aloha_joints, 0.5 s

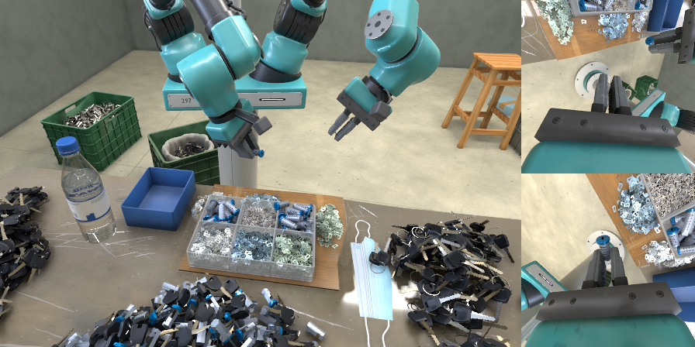R joints -22 51 96 9 39 -37, 593 28 113, -12 40 -91, 77 -54 -34, 12. L joints 2 38 97 22 48 -42, 609 214 162, 1 -59 -81, -42 -73 53, 7. Camera 1210 16 500, -80 5 -59, 6 100 1
[0.039, 0.657, 1.696, 0.387, 0.831, -0.741, 0.07, -0.380, 0.884, 1.681, 0.164, 0.675, -0.646, 0.13]

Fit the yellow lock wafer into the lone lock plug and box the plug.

[0.073, 0.634, 1.705, 0.775, 0.927, -1.704, 0.00, -0.340, 0.911, 1.603, 0.523, 0.735, -1.428, 0.00]
